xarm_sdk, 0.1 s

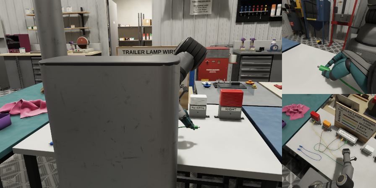R 364 -162 75, 6 -63 -77, -100 -3 -5, 4, tips 13 27 104, 14 49 105, 6 37 53. Base. Camera -454 -106 463, 94 19 -29, 19 -98 -3
arm.set_servo_cartesian([364.0, -162.5, 75.1, -176.1, -39.3, -90.7])
arm.set_gripper_position(42)
arm.move_thumb(13.0, 26.6, 104.3)
arm.move_index(13.7, 48.9, 105.4)
arm.move_middle(5.7, 37.3, 53.4)
base.move(0.0, 0.0, 0.0)

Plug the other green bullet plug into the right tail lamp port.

arm.set_servo_cartesian([403.2, -231.2, 75.9, -173.7, -39.5, -75.2])
arm.set_gripper_position(0)
arm.move_thumb(14.0, 37.4, 101.3)
arm.move_index(15.3, 38.2, 101.6)
arm.move_middle(5.7, 38.1, 52.3)
base.move(0.0, -0.2, 0.0)
